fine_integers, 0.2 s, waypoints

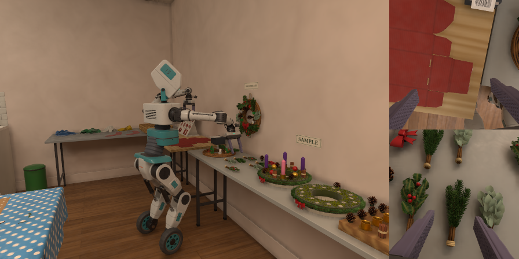R 434 -477 73, -15 -47 -87, -95 31 0, 71. L 484 194 316, 0 0 -100, 0 -100 0, 128. Base. Camera -1055 -1729 535, 63 76 -14, 77 -64 -2
43406,-47676,7343,15782,-21782,4247,7066,48375,19423,31637,31410,13,-2,12800,0,0,0

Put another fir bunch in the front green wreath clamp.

43235,-48069,6893,15767,-21796,4241,7066,48371,19411,31637,31412,9,-4,12800,-9,-1,2
